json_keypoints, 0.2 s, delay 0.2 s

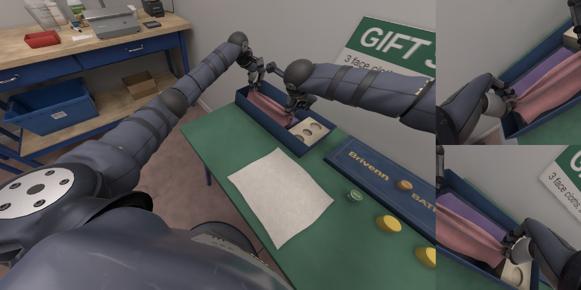R 641 -54 103, 2 -1 -100, 87 -49 3, 1, tips 15 34 124, 25 50 126, 6 50 125, -10 43 56, -22 42 51. L 747 126 100, 2 -1 -100, -83 56 -2, 2, tips 19 -36 125, 29 -52 125, 6 -54 124, -10 -43 56, -22 -42 50. Base. Camera 117 30 496, 53 24 -81, 41 -91 0
{"right": {"points": [638.5, -51.9, 222.5, 632.0, -48.5, 102.3, 650.1, -58.8, 102.8], "thumb": [14.9, 34.2, 124.5], "index": [25.0, 49.6, 125.5], "middle": [5.8, 50.3, 125.4], "ring": [-9.8, 42.8, 55.7], "little": [-21.9, 41.8, 50.7]}, "left": {"points": [744.3, 127.3, 219.7, 737.6, 132.1, 99.5, 755.8, 119.9, 100.0], "thumb": [19.5, -36.5, 124.6], "index": [29.1, -52.4, 125.3], "middle": [6.3, -54.5, 124.3], "ring": [-10.1, -42.6, 55.6], "little": [-21.8, -41.6, 50.5]}, "base": [0.0, 0.0, 0.000]}

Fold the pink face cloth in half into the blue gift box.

{"right": {"points": [666.0, -69.3, 190.2, 663.9, -69.0, 69.8, 681.3, -78.8, 71.1], "thumb": [19.0, 68.0, 109.3], "index": [18.9, 33.6, 117.5], "middle": [4.7, 34.1, 116.0], "ring": [-9.9, 42.6, 55.8], "little": [-21.3, 41.1, 51.5]}, "left": {"points": [770.5, 112.3, 188.5, 769.4, 113.3, 68.1, 786.1, 102.3, 69.5], "thumb": [19.4, -69.0, 109.4], "index": [19.6, -36.9, 119.0], "middle": [5.2, -42.3, 117.4], "ring": [-10.6, -42.2, 56.2], "little": [-21.0, -40.8, 51.2]}}
